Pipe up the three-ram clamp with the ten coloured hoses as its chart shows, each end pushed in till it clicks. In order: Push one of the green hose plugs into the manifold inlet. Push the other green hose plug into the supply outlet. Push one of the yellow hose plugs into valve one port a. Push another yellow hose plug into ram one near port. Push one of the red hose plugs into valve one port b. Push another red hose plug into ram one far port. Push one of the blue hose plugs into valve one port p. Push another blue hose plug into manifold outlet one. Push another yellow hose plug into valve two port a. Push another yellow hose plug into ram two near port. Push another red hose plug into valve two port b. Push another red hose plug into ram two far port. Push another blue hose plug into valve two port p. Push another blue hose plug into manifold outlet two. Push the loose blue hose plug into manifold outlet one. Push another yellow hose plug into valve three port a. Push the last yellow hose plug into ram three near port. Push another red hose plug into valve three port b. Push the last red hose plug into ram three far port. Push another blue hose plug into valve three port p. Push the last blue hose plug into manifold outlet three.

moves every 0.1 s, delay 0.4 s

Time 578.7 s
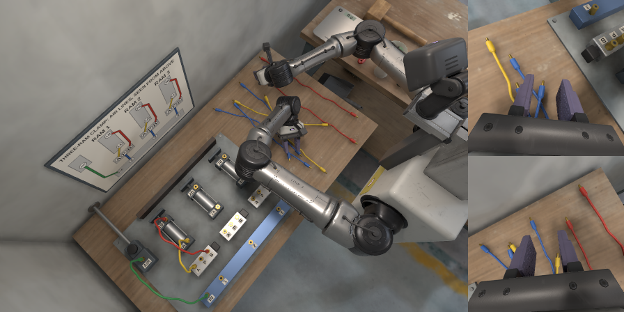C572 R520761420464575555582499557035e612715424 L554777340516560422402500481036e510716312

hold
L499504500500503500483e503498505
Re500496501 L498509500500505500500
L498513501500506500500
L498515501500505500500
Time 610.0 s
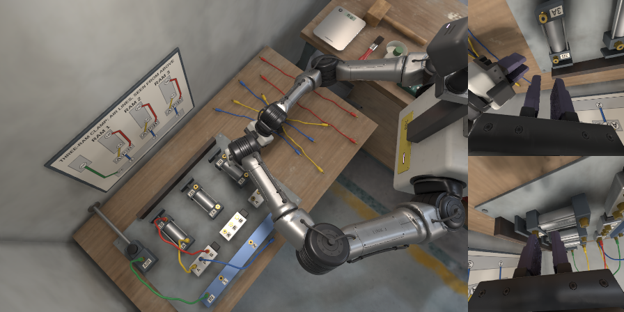C572 R508766338453582466559500419019e584745413 L499740322492597521407500464018e548681246

hold
hold
hold
hold
R500499507502495497517 L508503504498498499517
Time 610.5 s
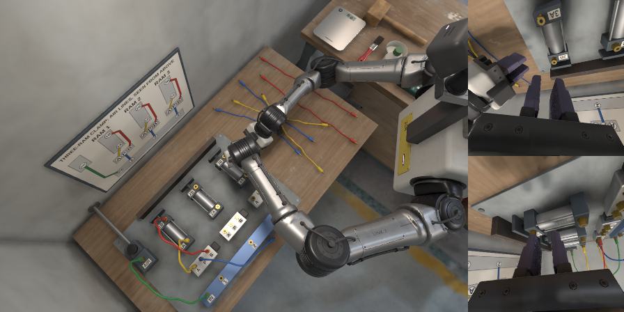C572 R508766339453582466558500419019e584745413 L499740323492597521407500464018e548681246

R500498515504490495500 L516506508495495498500
R499497522506486493500 L523509512493493497500
R499497525507485493500 L527511514491492496500
R500497524508484493500 L529512514491491496500
R500497523508484493500 L530511514491491495500e498492523
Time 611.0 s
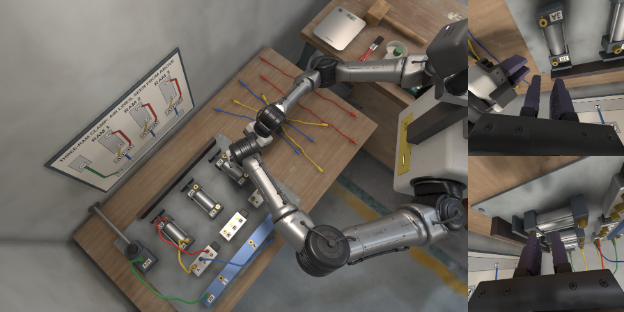C572 R508765341459584466564500423019e583743414 L502741324493598518408500461018e547680248

R499497523508484493500 L530511514492491495500
R498497524509484494500 L529510515492491495500
R499497524510484494500 L529512515492491494500
R499497523510484495500 L530511515492491494500
R498497523510484496500 L529511515492491494500
